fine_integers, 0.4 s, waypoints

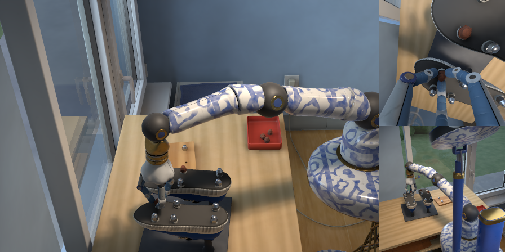R 676 242 177, 7 3 -100, -98 18 -6, 17, tips 0 -17 146, 14 8 145, -15 8 147. Base. Camera 473 1354 1278, 7 -80 -60, -100 -5 -6
67641,24198,17665,-19634,23576,-288,1749,0,-1728,14588,1377,779,14524,-1514,801,14665,0,0,0

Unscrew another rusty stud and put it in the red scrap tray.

67641,24198,18265,-6882,29941,266,2444,0,-2128,14587,1677,979,14524,-1814,901,14565,9,-3,0
